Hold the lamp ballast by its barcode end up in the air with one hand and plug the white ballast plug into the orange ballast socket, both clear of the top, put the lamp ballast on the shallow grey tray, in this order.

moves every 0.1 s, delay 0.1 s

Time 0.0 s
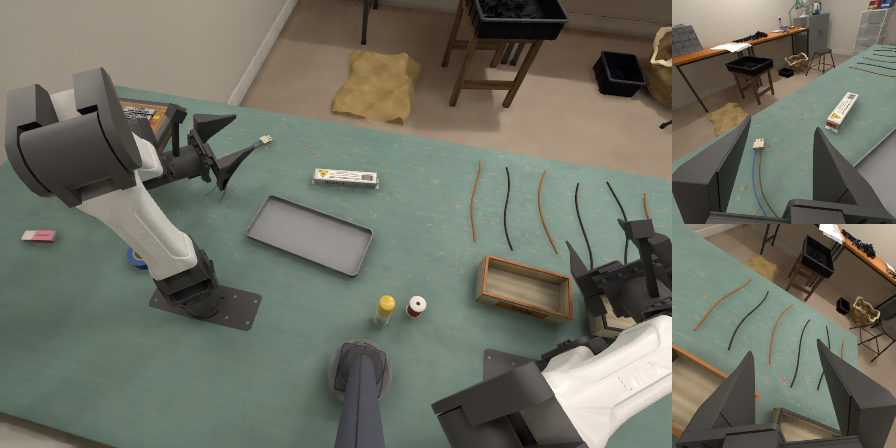C559 R605630326506555583584452526075 L456628381578522559552531420075

hold
R496501502498496500500 L500500501502501503500
R490502505496488499500 L499501502505502507497
R483503509492480498500 L498501504509503512500
R477504512490472496497 L500501505512505516500
R474505513489468494500 L499502506514506519500
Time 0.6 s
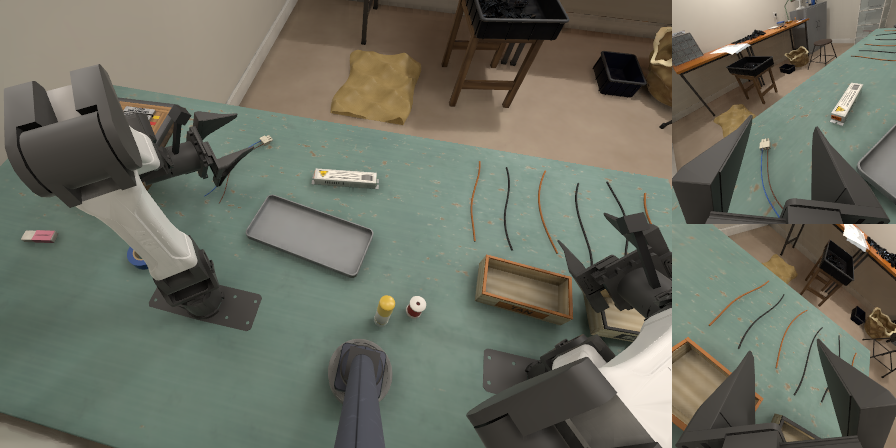C559 R600630328490561579576454546075 L456628382577526558545544422072

R475507513488467492500 L499503506515507520496
R476508514489467491500 L499504506515508519500
R478509514489468491500 L500505506513508519500
R477508513491467489500 L500505506513509519500
R476506513492467487497 L500505506513510520497
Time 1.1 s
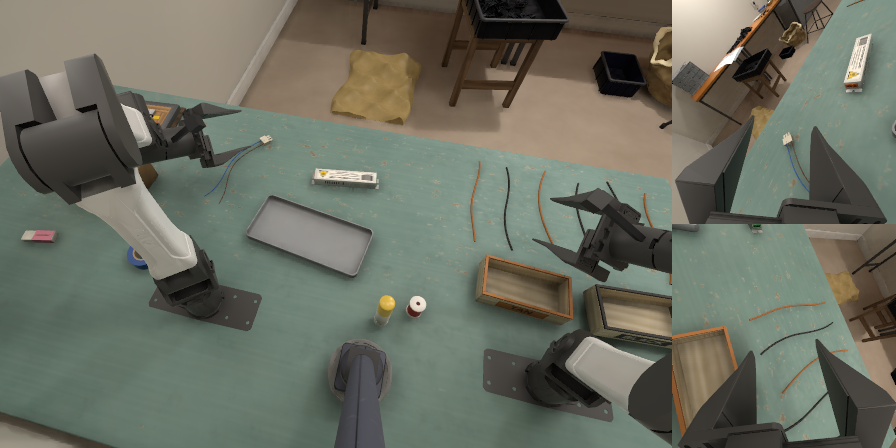C559 R587632335459576551530458586072 L456630385574536557516573433068

R476506513494467487500 L500505506513510519500
R476507513496467486500 L500505505513511519500
R477507513497467486500 L499505505512511519500
R477506513499467486497 L499506506512512519496
R476505515501466486500 L499506506512513519500
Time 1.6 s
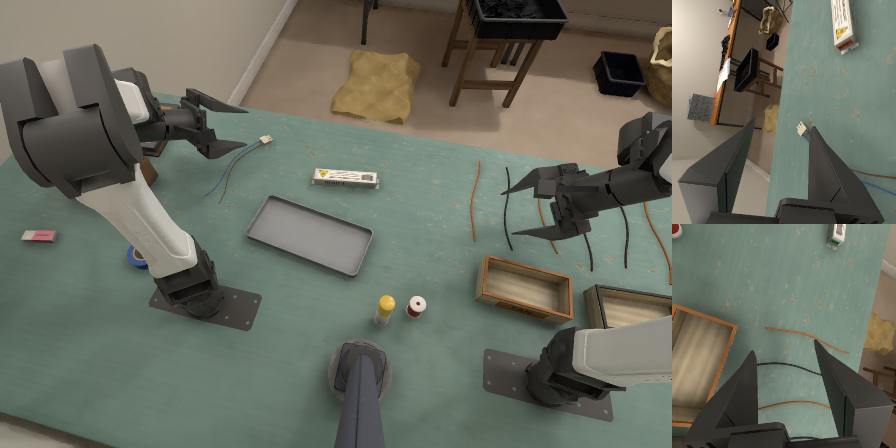C559 R575634341456587520469464588066 L455632388570548554479585452061

R476505515503466486500 L500506505512513518500
R476503515504467486500 L500506505512513518500
R476502516506466487500 L499507505512514518497
R476501516507467489500 L499507506511514517500
R475502517508466490497 L499507505511515517500
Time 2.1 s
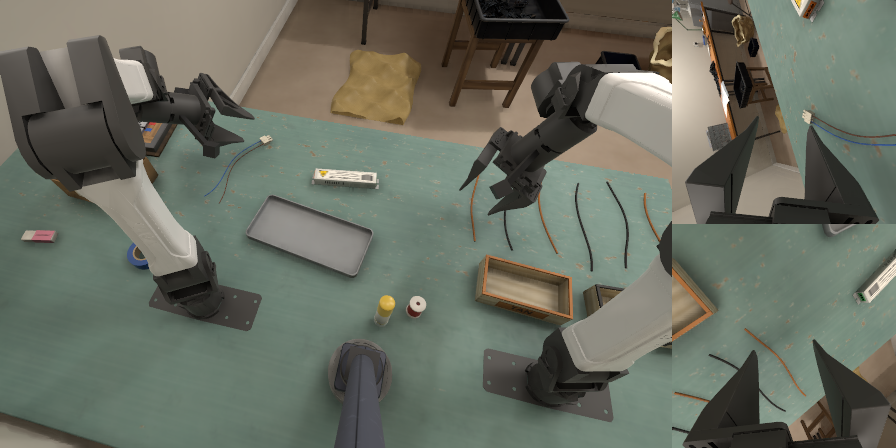C559 R564635348470595504419472551066 L455635391565558549444581479058

R474502517510466491500 L500507505511516518500
R474501517511466492500 L499506505510516518496
R474501518512467494500 L499507505510516517500
R474502521513467496500 L499507504510516516500
R474504521514467497500 L499507504509517516500
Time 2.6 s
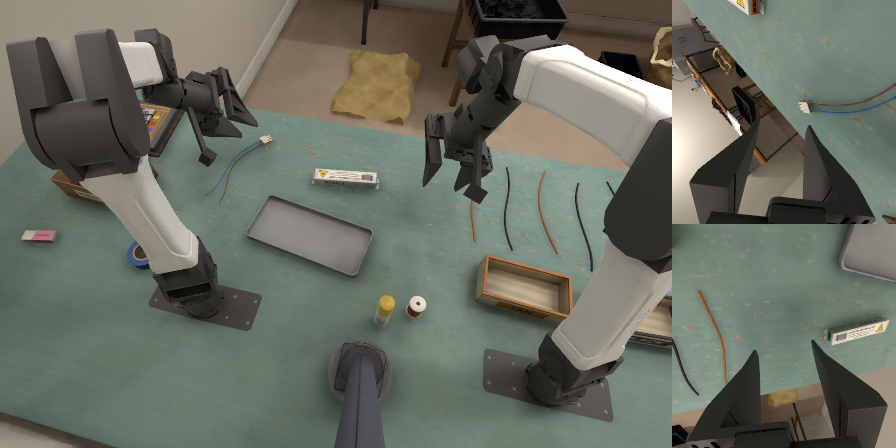C559 R551635356480598507403481485063 L455638393559568544421559515054

R474505520514466499496 L499507505509517516497
R474506520514466501500 L499507506509518516500
R475507519514466502500 L499507505509518516500
R475509517514466503500 L499507505509518515500
R475511515513466505500 L499507504508519515497
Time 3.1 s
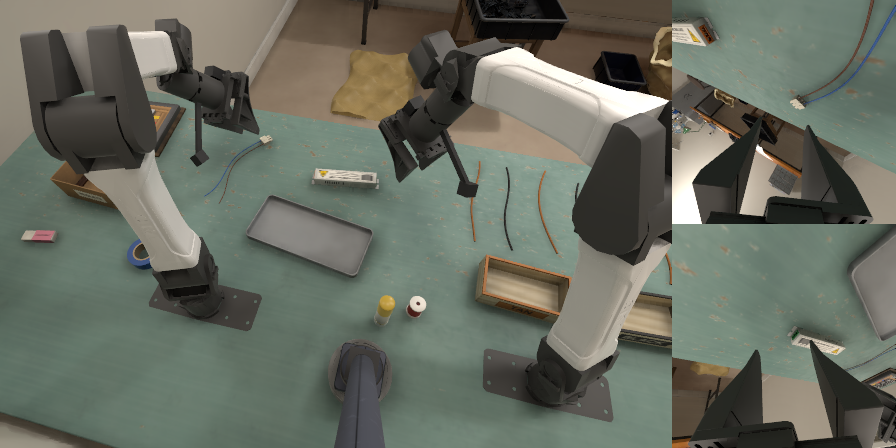C559 R540637363473595515425489435059 L454641396552576539417534545051

R475513515512466507500 L499508505508519515500
R477515514510466508497 L500508505507519515500
R479515512508469507500 L499508505506518513500
R483514509506473507500 L499506505506516511500
R486510507504479506500 L499505504504512509500
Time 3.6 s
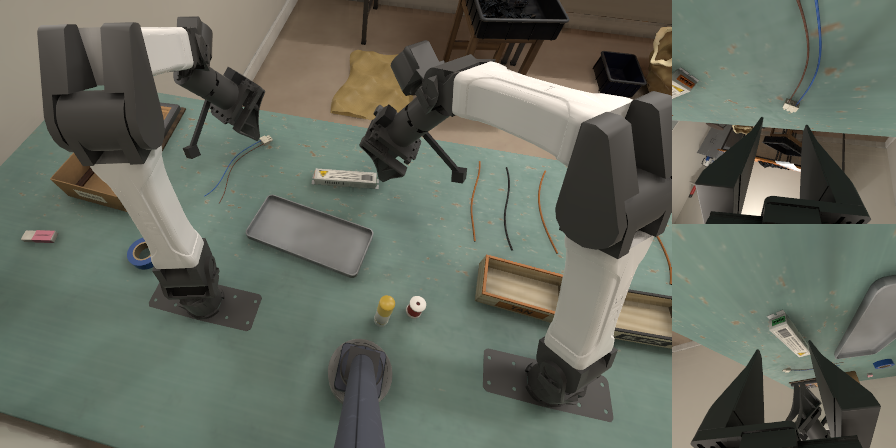C559 R529644370453588510475498403056 L454645398545583534432506574048

R486507505504484506500 L500504503503509507497
R491504505503490504500 L500503502501506504497
hold
L500501500500501501500
hold
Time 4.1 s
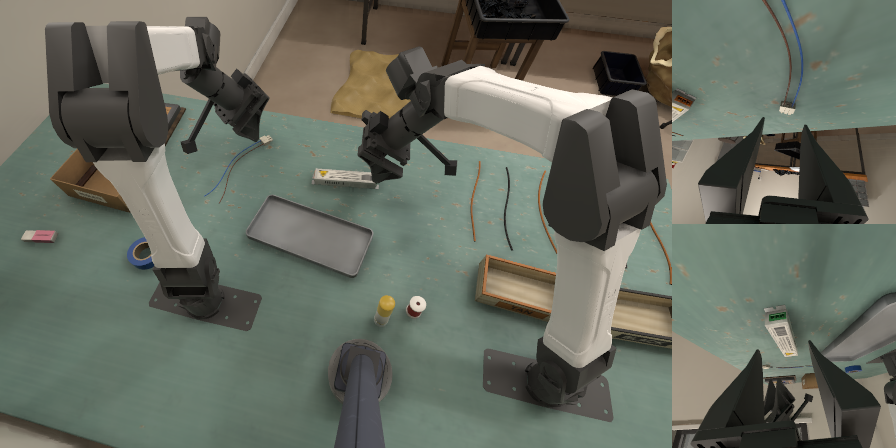C559 R525645371448585505491500400056 L454646399543584532439500579045

hold
hold
R501506504497498499500
R502511507495497498500 L500502500
R500516506494497498500 L503509502500499502500
R497518502495497498500 L506517505500499503500
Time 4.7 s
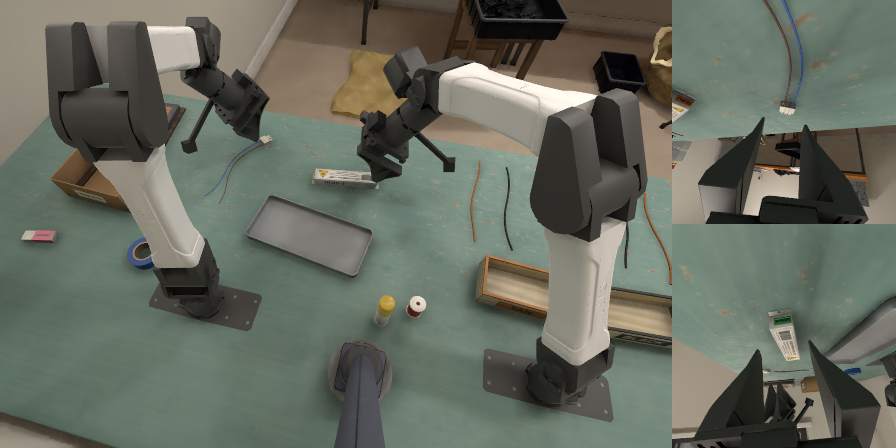C559 R526649373450586499493495400056 L454647399542585533439500579045

R494518501497498498500 L508522506500498503500
R495517501 L507522505500498503500
R493516500 L506519505
R493515500 L506516505
R494513500 L504512504
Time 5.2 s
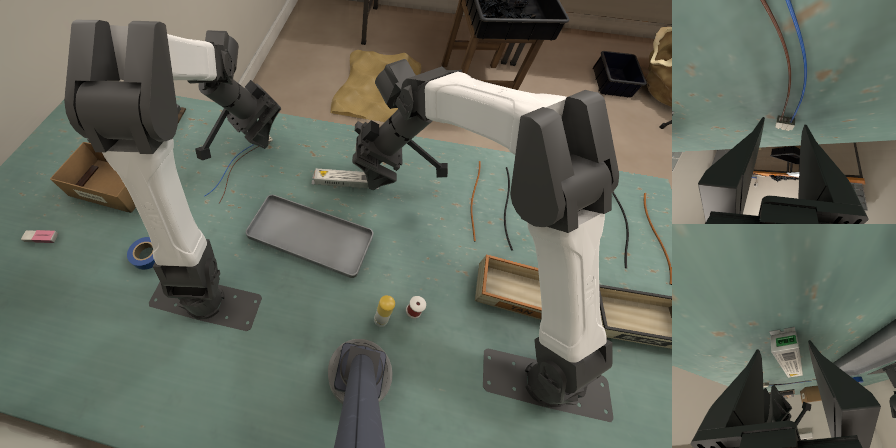C559 R523655374451587497495494400056 L458655403538586534437497578045

R497511499 L503509503
hold
hold
hold
L503505503500500500500
R499505500499500499460 L505504505500500499460
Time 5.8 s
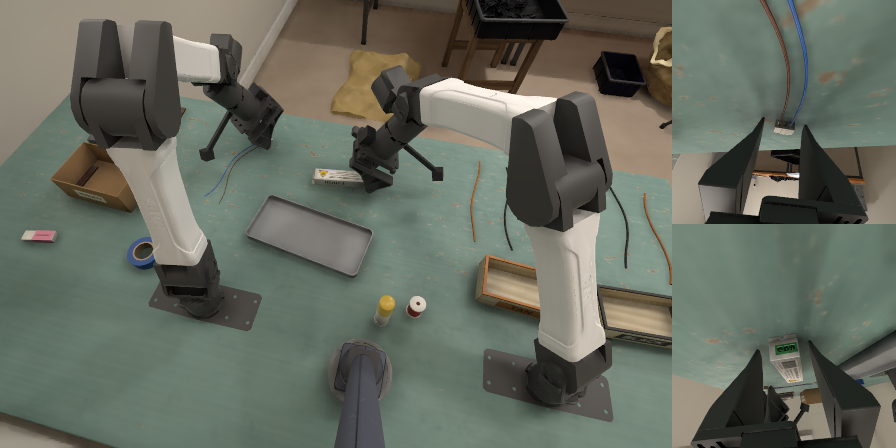C559 R522657374451587497495493400056 L458656403538586534437497578045

R499505500499500499460 L504504505500500500460
R500504498499501499460 L504504504501500500461
hold
R500503497 L502502500500501500500
R501496495499501499500 L503492498500505500500
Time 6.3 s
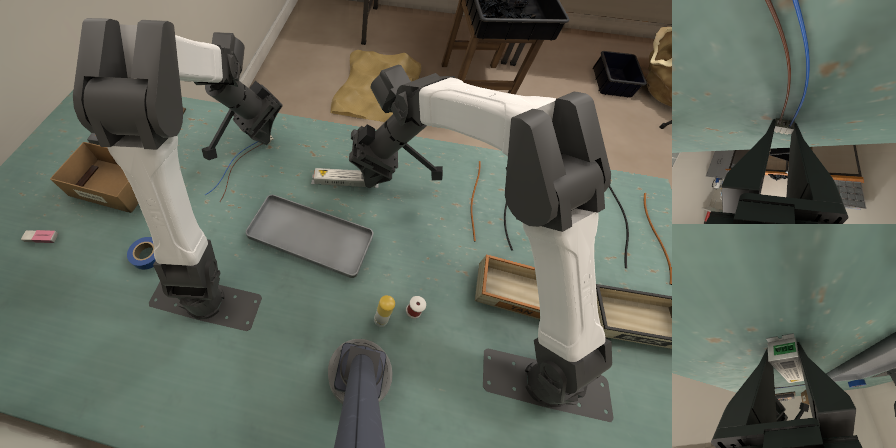C559 R522657374451587497495494400031 L459656405538585536437496577021

R502487493500502499500 L506479494500511501500
R504474490502503499500 L514462486502518501500
R506463489504504500500 L522451477504523501500
R508457486506505501500 L529454467505524501500
R510459481506505501500 L533464458505524501500
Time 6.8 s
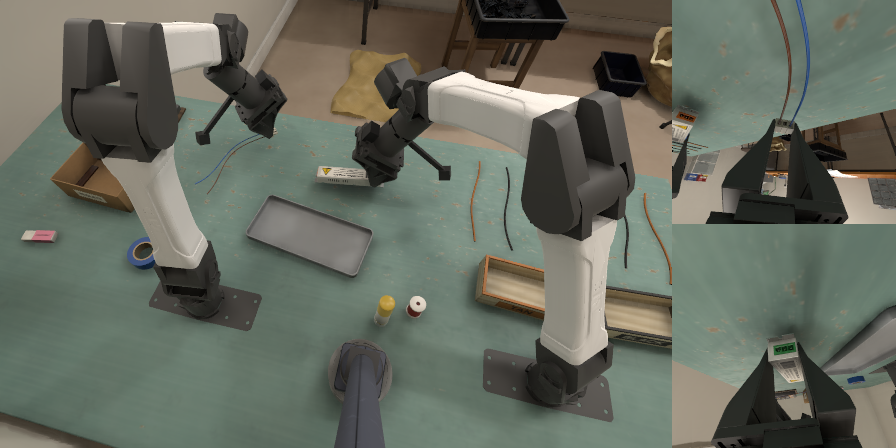C559 R525649370453588501490495401031 L466642397545586526459494591021

R511464477505504500500 L534476453504524501500
R513469475505504500500 L533483449503524501500
R515472473505505500500 L533484449503524501500
R515474472505505500500 L533481452503523500500
R513475476505504500500 L531482458503521500500
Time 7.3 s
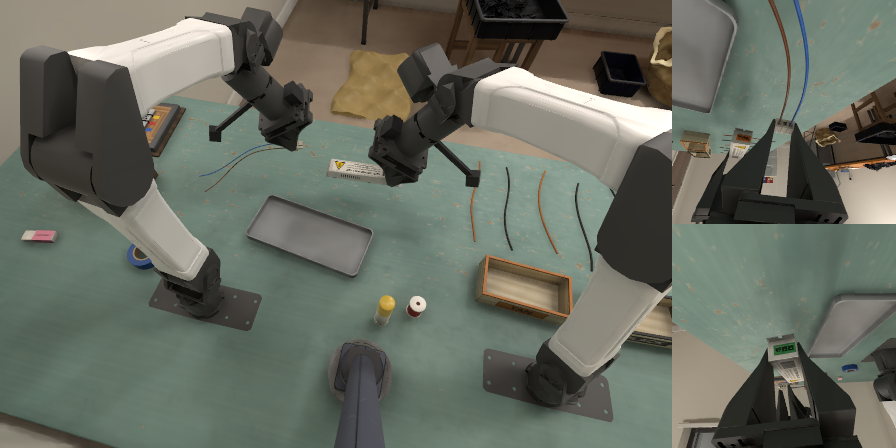C559 R532635357454588511482503402031 L483631374551585512499486599021

R511479480504503500500 L526486465502517500500
R509483485 L521490473501513500500
R506488488502502500500 L515493481501509500500
R501492493 L508494489501505500500
hold
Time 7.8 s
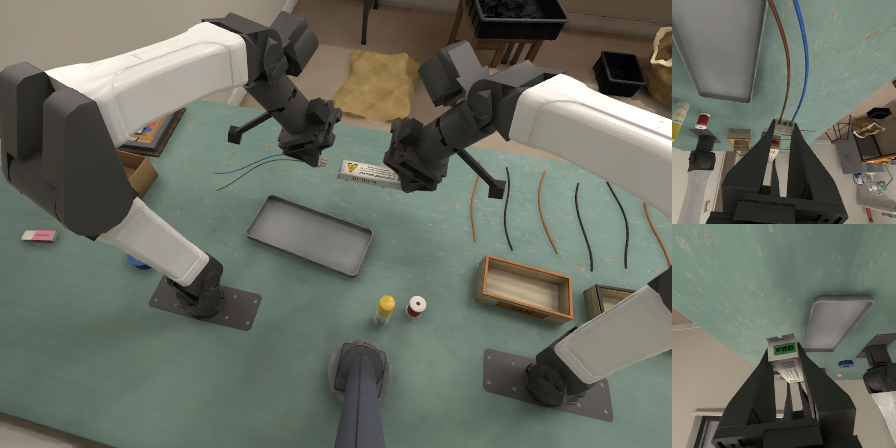C559 R537628349456588517478507403031 L494625360553585502523484596021

L501497499501501500500
hold
L501497500
L504497498
L508497495500499500500
L509497494
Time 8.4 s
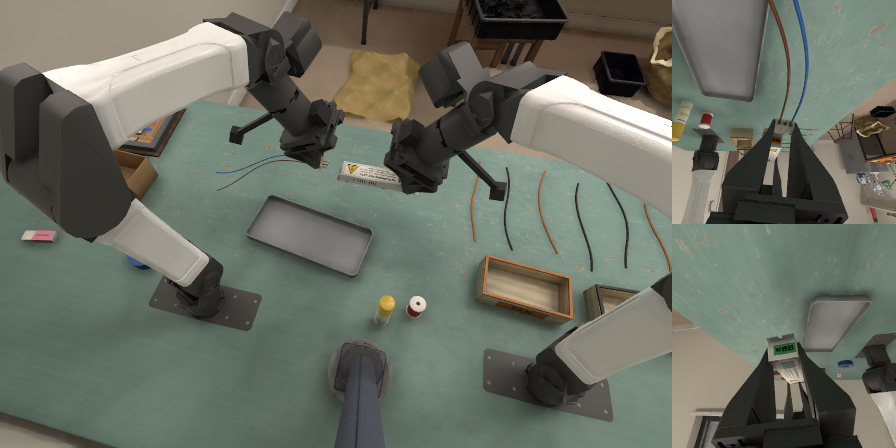C559 R537628349456588516478507403031 L495625359553585501523484596021

L508497494500499499500
L508497497
L507499499
L506499500
L505499500
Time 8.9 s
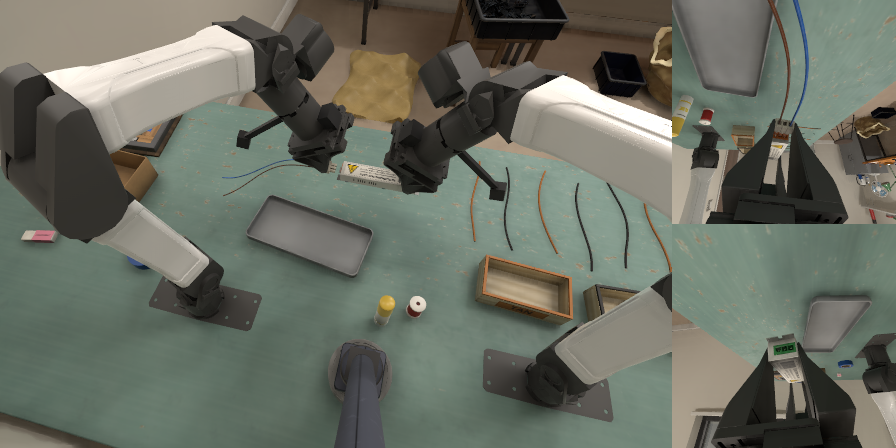C559 R537628349456588516478507403031 L499625357553585501522485596021

hold
L503500501
hold
hold
hold
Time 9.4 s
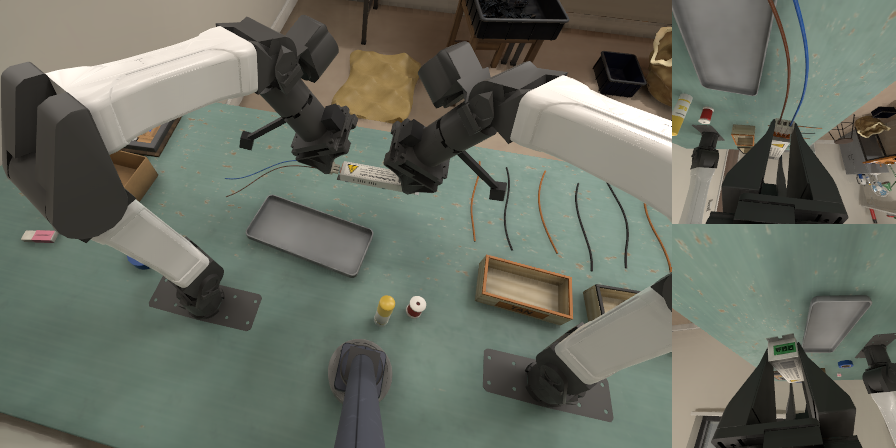C559 R537628349456588516478507403031 L500625356554584501522485596021

L503499502
L504499502
L504499502
L503499501
L504498501
L504499502
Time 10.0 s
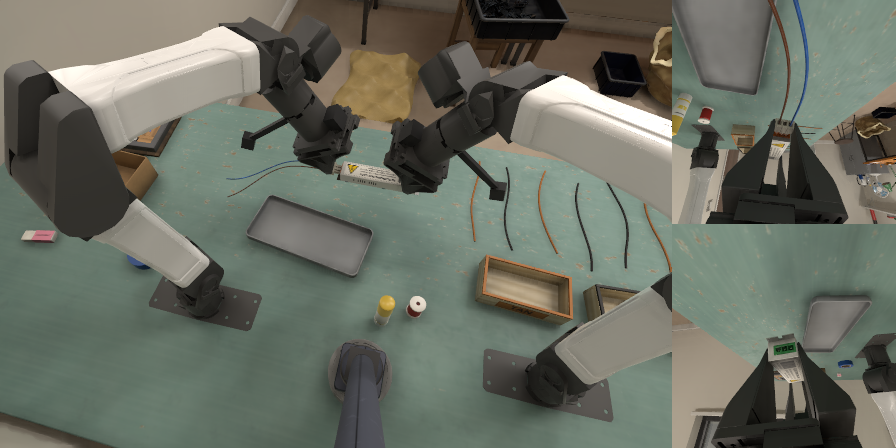C559 R537628349456588516478507403031 L501625356553585501522485596021

L504499502
L505499501
R495494502502499503500 L508497500500500498500
R490492504503499505500 L511495500500502496500
R484490506505497507500 L515493499500503494500
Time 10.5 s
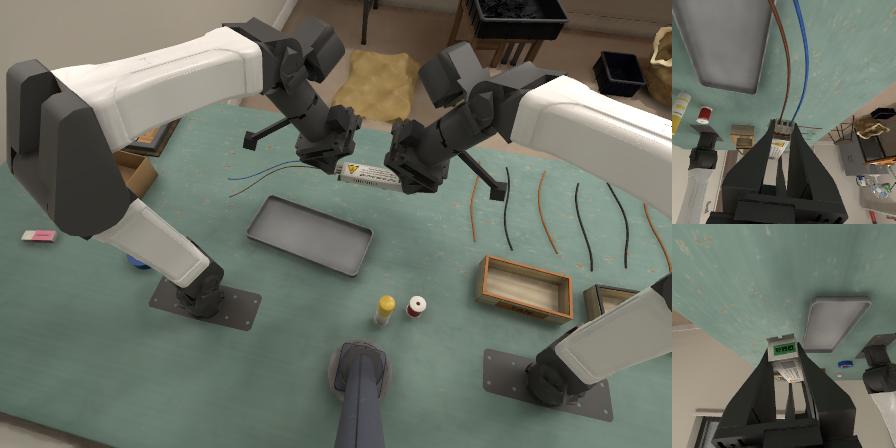C559 R537628349456588516478507403031 L502625356553585501521485597021

R480488509506496509500 L519491497501504492500
R479488510 L519491497501505491500
hold
hold
R472484513508495512500 L526488496500506488500
R464480515510494516500 L533484495500507485500
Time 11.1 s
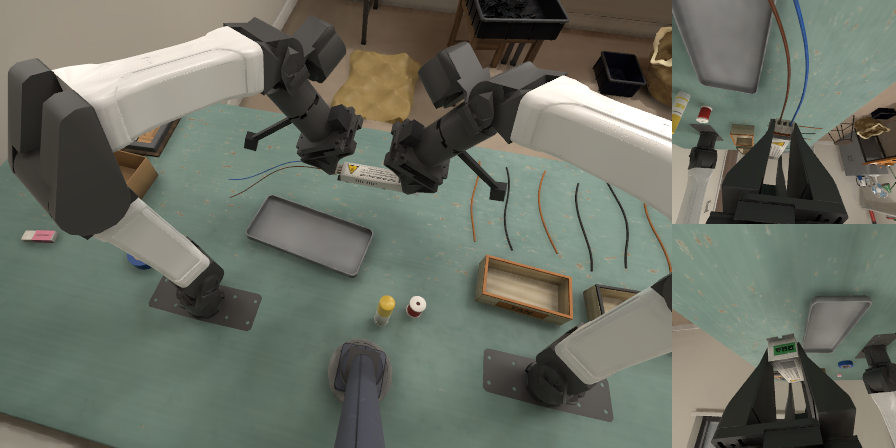C559 R537628349456588516478507403031 L502625356554584501522485596021

R456476517512492518500 L539481494500509482500
R449472519514490521500 L544478493501512479500
R442468521515488523500 L550474491501514476500
R435463522517487526500 L555469490500515473500
R428459524519485529500 L561465488500517471500
R421455526521483532500 L567461486500519468500
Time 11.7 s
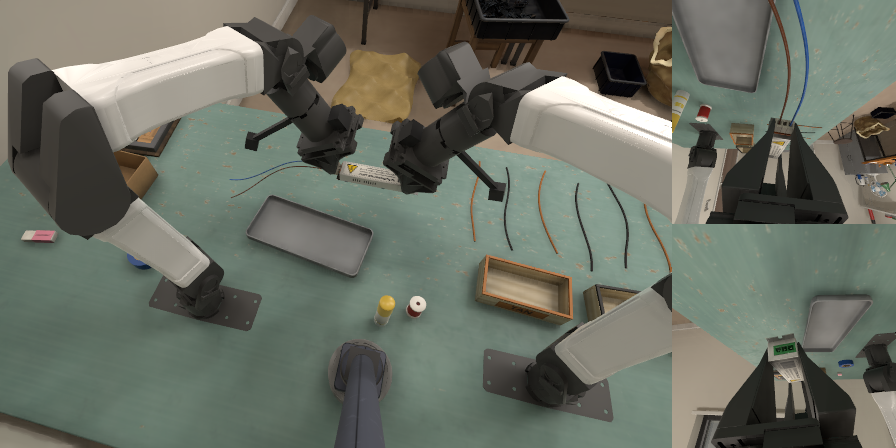C559 R536628348454587516478507403031 L503624356555584501522485596021

R415449527523481534500 L572457484500521465500
R410444528524480537500 L576453482501522463500
R408442528524479538500 L577451480501523462500
R405440528525478539500 L579450479501524461500
R405439528
R407441528525478538500 L577451480
R416448527523481534500 L570456482501521465500
R426456525520484529500 L562462485501518470500
R437464523517487525500 L553468488501515475500
R448471520514489520500 L544474491501512479500
R460477516511492516500 L534480493501509484500
R471483511508495511500 L524485494501506489500
R482489506505497507500 L514491496501503494500
